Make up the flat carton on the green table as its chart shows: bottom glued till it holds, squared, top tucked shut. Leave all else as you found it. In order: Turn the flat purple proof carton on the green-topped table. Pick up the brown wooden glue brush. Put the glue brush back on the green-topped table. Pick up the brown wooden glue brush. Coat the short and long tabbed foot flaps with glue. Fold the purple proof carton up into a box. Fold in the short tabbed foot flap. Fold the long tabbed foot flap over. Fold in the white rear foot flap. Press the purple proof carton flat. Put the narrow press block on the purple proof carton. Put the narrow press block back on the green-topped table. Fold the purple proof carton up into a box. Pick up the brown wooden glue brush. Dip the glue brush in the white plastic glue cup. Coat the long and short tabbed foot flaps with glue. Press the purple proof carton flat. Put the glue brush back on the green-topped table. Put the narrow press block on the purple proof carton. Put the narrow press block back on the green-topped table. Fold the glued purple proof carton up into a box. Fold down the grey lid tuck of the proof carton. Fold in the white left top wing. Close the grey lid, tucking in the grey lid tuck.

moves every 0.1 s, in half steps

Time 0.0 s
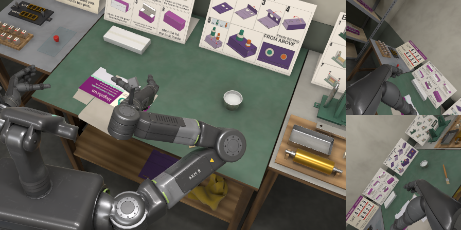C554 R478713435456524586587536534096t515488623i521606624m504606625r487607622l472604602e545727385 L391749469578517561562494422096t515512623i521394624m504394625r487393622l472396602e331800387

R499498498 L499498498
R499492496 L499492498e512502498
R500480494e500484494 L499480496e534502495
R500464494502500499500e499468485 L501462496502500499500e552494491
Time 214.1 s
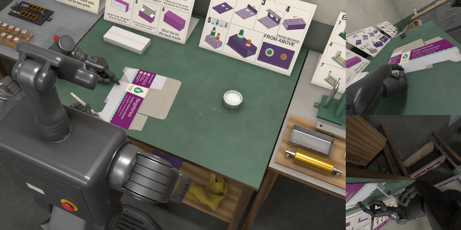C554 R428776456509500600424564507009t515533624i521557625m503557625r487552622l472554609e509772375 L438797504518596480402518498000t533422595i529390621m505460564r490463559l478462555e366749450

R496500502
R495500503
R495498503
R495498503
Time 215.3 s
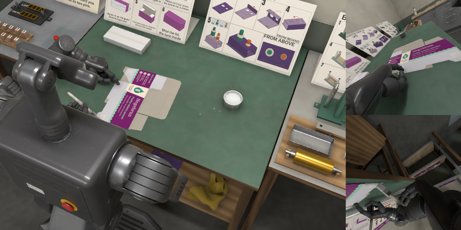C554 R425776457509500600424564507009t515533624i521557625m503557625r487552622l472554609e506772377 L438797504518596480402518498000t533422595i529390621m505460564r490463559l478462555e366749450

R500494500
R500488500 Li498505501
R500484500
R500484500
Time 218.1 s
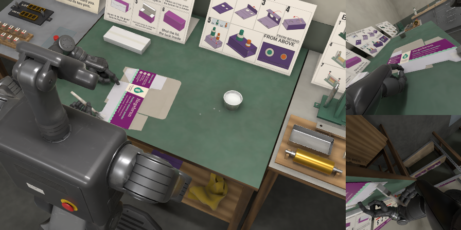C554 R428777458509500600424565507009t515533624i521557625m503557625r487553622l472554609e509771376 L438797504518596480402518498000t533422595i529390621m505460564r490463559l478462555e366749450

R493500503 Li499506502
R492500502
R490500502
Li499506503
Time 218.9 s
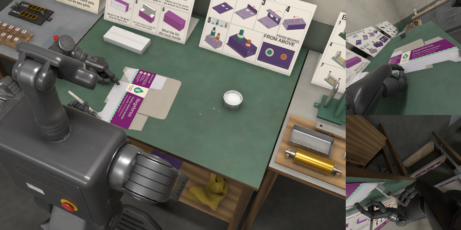C554 R426777459509500600424565507009t515533624i521557625m503557625r487553622l472554609e507772377 L438796504518596480402518498000t533422595i529391622m505460564r490463559l478462555e366749450

hold
R502496499
R502492499 Li499506502
R502486499
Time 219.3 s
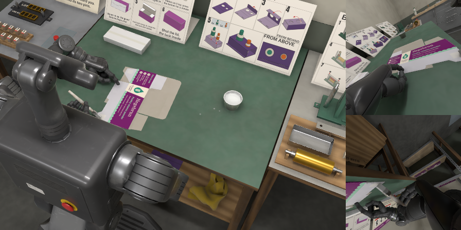C554 R426776458509500600424565507009t515533624i521557625m503557625r487552622l472554609e507771377 L438796504518596480402518498000t533422595i529390622m505460564r490463559l478462555e366749450

R500484500
R500484500
R500490500
hold
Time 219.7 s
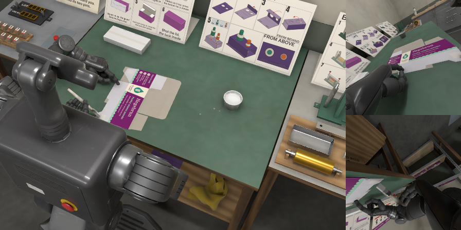C554 R425774459509500600424564507009t515533624i521557625m503557625r487552622l472554609e507771378 L438797504518596480402518498000t533422595i529391622m505460564r490463559l478462555e366749450

hold
R514498498
R524498495 Li499505501
R535498494
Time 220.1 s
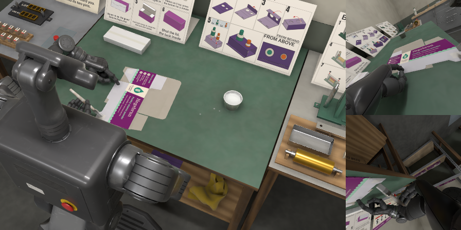C554 R428774458509500600424564507009t515533624i521557625m503557625r487552622l472554609e508771378 L438797504518596480402518498000t533422595i529390621m505460564r490463559l478462555e366749450

R532498493
R522502496
R508506498 Li498506502
R502508499
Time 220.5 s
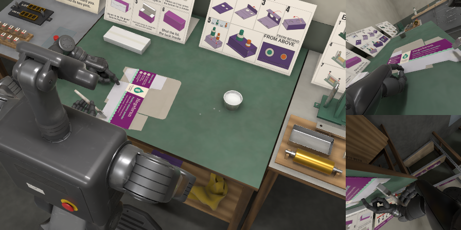C554 R432774458509500600424564507009t515533624i521557625m503557625r487552622l472554609e512771376 L438797504518596480402518498000t533422595i529390621m505460564r490463559l478462555e366749450

R500508500
R502508499
R502508499 Li499507503
R498506501
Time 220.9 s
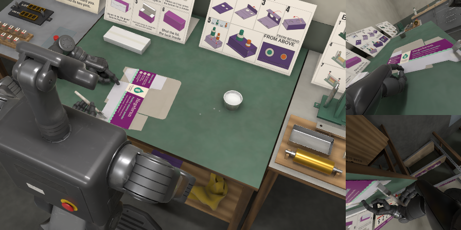C554 R432776458509500600424564507009t515533624i521557625m503557625r487552622l472554609e512771376 L438797504518596480402518498000t533422595i529390621m505460564r490463559l478462555e366749450

R494502501 Li499506503
R492500502
R492500502
R493500503 Li499504501
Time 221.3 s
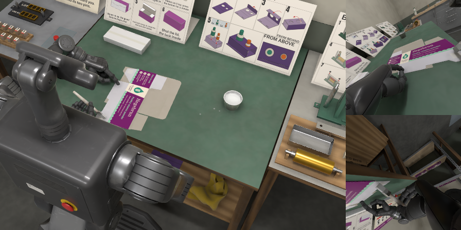C554 R430777458509500600424565507009t515533624i521557625m503557625r487552622l472554609e511771376 L438796504518596480402518498000t533422595i529390622m505460564r490463559l478462555e366749450

R491498504
R493498503
R492498502 Li498506502
R492500502
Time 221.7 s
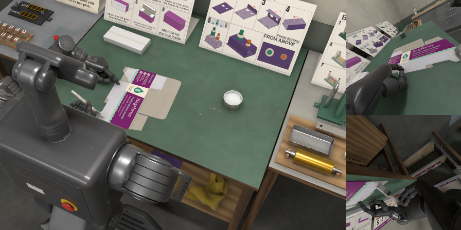C554 R428776459509500600424564507009t515533624i521557625m503557625r487552622l472554609e509771377 L438797504518596480402518498000t533422595i529390621m505460564r490463559l478462555e366749450

R492500502
R493500503
R493498503
hold
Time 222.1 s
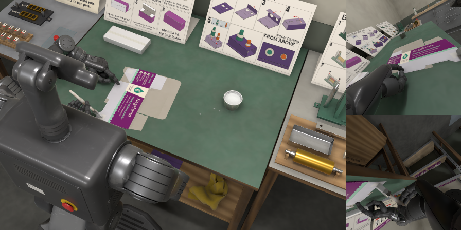C554 R426777459509500600424564507009t515533624i521557625m503557625r487552622l472554609e507771378 L438797504518596480402518498000t533422595i529390621m505460564r490463559l478462555e366749450

hold
hold
R502494499
R500488500
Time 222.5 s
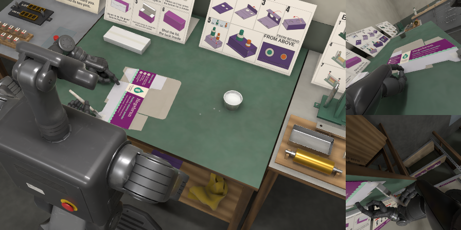C554 R426776459509500600424565507009t515533624i521557625m503557625r487552622l472554609e507771378 L438797504518596480402518498000t533422595i529390621m505460564r490463559l478462555e366749450

R500482500
R500482500
R500488500 Li499506501
hold
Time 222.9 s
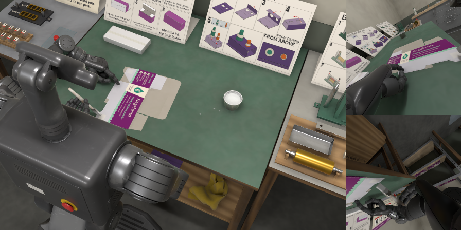C554 R426774460509500600424564507009t515533624i521557625m503557625r487552622l472554609e507771379 L438797504518596480402518498000t533422595i529390621m505460564r490463559l478462555e366749450

hold
hold
R512498492 Li499505502
R521498483
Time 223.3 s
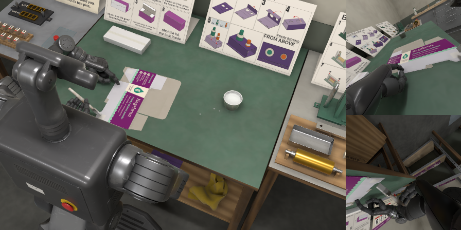C554 R427774459509500600424564507009t515533624i521557625m503557625r487552622l472554609e507771379 L438797504518596480402518498000t533422595i529390621m505460564r490463559l478462555e366749450

R527498478
R525500479 Li498507503
R518502487
R510506493
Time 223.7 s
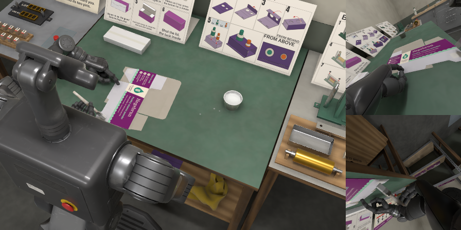C554 R431774456509500600424564507009t515533624i521557625m503557625r487552622l472554609e512771376 L438796504518596480402518498000t533422595i529391621m505460564r490463559l478462555e366749450

R502506499
R500510500 Li499506502
R502510499
R502508499
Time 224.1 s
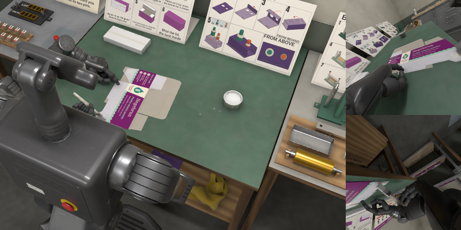C554 R431776456509500600424564507009t515533624i521557625m503557625r487552622l472554609e512772375 L438797504518596480402518498000t533422595i529391621m505460564r490463559l478462555e366749450

R498504501
R495500503t502514495m501497499
R493500503 Li499505502
R493498503
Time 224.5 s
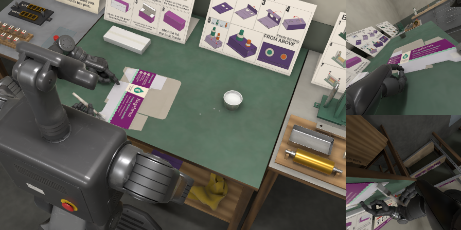C554 R430777456509500600424565507008t515533624i521557625m504557625r487552622l472554609e511772375 L438797504518596480402518498000t533422595i529390622m505460564r490463559l478462555e366749450

R491498504
R490498502
R493500503
R492500502
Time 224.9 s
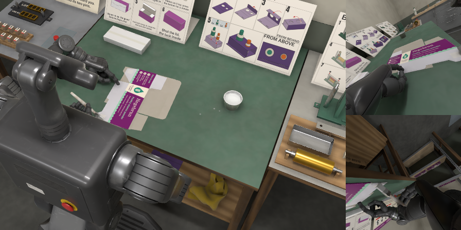C554 R428777457509500600424565507008t515533624i521557625m504557625r487552622l472554609e509772376 L438797504518596480402518498000t533422595i529390622m505460564r490463559l478462555e366749450

R493498503
R492498502
R493500503
R493500503
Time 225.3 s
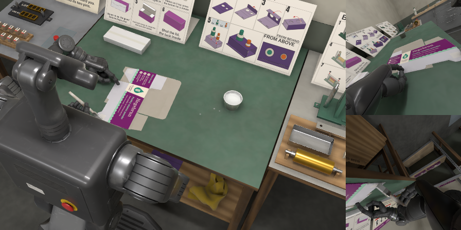C554 R426777457509500600424564507008t515533624i521557625m504557625r487552622l472554609e507772376 L438797504518596480402518498000t533422595i529390622m505460564r490463559l478462555e366749450

hold
hold
hold
R502492499
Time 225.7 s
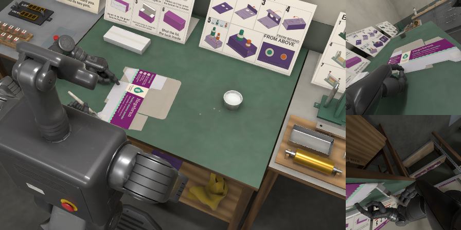C554 R426777458509500600424564507008t515533624i521557625m504557625r487552622l472554609e507772377 L438797504518596480402518498000t533422595i529390622m505460564r490463559l478462555e366749450

R500486500
R500482500
R500484500 Li498505501
R502488499
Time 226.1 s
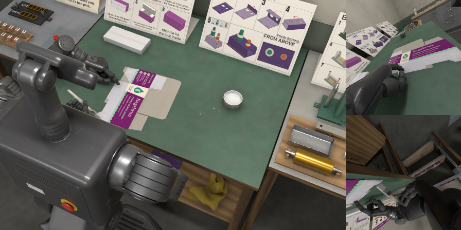C554 R425774458509500600424564507008t515534624i521557625m504557625r487552621l472554609e506771378 L438797504518596480402518498000t533422595i529390621m505460564r490463559l478462555e366749450

hold
hold
Li499506502
hold
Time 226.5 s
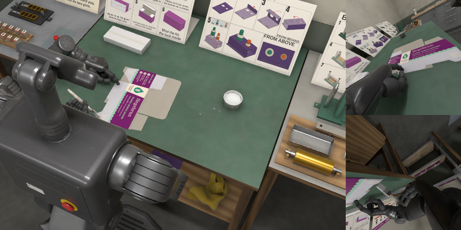C554 R425774458509500600424564507008t515534624i521557625m504557625r487552621l472554609e506771378 L438797504518596480402518498000t533422595i529390621m505460564r490463559l478462555e366749450

R506500499t503514496
R518500496
R529498495 Li499507503
R534498493
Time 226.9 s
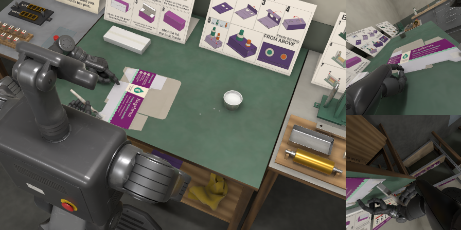C554 R429774457509500600424564507008t516534624i521557625m504556625r487552621l472554609e509771377 L438797504518596480402518498000t533422595i529390621m505460564r490463559l478462555e366749450

R529500495 Li499506502
R516504497
R504508500
R500510500
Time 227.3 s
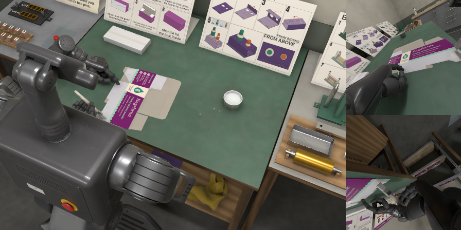C554 R431775457509500600424564507008t516534624i521557625m504556625r487552621l472554609e512771376 L438797504518596480402518498000t533422595i529391621m505460564r490463559l478462555e366749450

R502510499
R502508499
R499506498
R496502500
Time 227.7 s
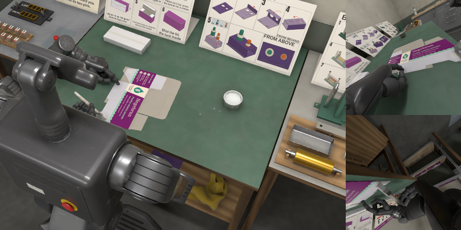C554 R431776457509500600424564507008t515533624i521557625m504557625r487552621l472554609e512771375 L438797504518596480402518498000t533422595i529390621m505460564r490463559l478462555e366749450

R494502501 Li498505502
R493500503
R491500504
R491498504
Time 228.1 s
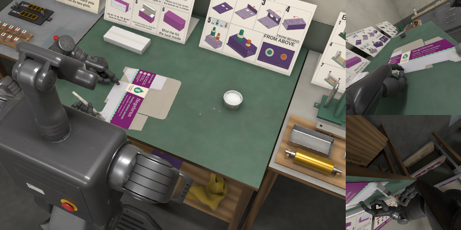C554 R429777457509500600424565507008t515533624i521557625m504557625r487552621l472554609e510772376 L438797504518596480402518498000t533422595i529390621m505460564r490463559l478462555e366749450

R493498503
R492498502
R492498502
R492500502
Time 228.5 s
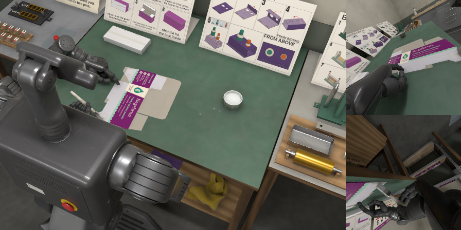C554 R427776458509500600424564507008t515533624i521557625m504557625r487552621l472554609e508772376 L438797504518596480402518498000t533422595i529390621m505460564r490463559l478462555e366749450

R493500503
R493500503
R495498503
hold
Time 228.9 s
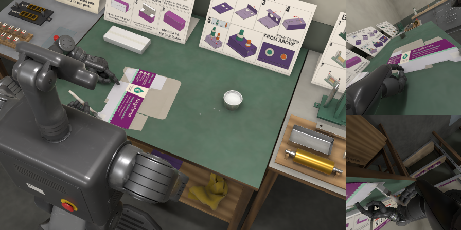C554 R426777458509500600424565507008t515533624i521557625m504557625r487552621l472554609e507772377 L438797504518596480402518498000t533422595i529390621m505460564r490463559l478462555e366749450

R500498500
Li499506503
hold
hold
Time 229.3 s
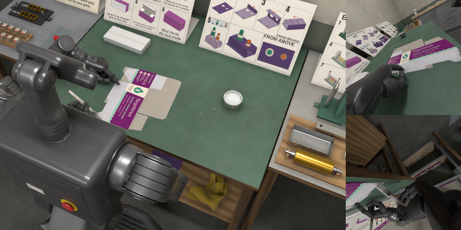C554 R426777458509500600424565507008t515533624i521557625m504557625r487552621l472554609e507772377 L438796504518596480402518498000t533422595i529390622m505460564r490463559l478462555e366749450

R502492499 Li499504502
R500488500
R500482500 Li499505502
R500484500t502514496r500501501
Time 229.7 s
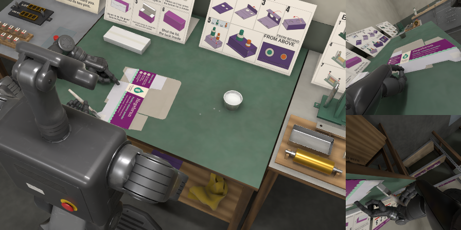C554 R426775459509500600424564507008t516534624i521557625m504557625r487552621l472554609e507771378 L437796504519596480402518498000t533422595i529390622m505460564r490463559l478462555e366749450

R503488501 Li499505501
hold
Rr500499500 Li499503500
hold
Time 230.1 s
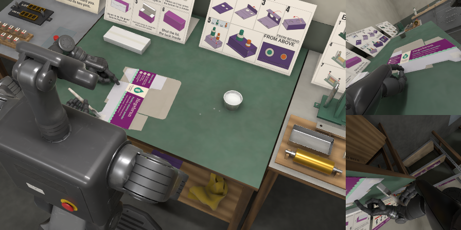C554 R426774459509500600424564507008t516534624i521557625m504557625r487552622l472554609e507771378 L438797504518596480402518498000t533422595i529390621m505460564r490463559l478462555e366749450

Li498505501
L501500497
L503494496
L501478497i499506502
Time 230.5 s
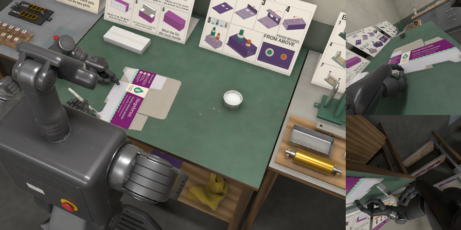C554 R426774459509500600424564507008t516534624i521557625m504557625r487552622l472554609e507771378 L438796503518596480402518498000t533422595i528392621m505460564r490463559l478462555e366749450

L498456501
R510484511 L477438508i500501501e471472509
R528456535 L447432519i501496499e461464507
R546446564 L420432527i501495499e454458506
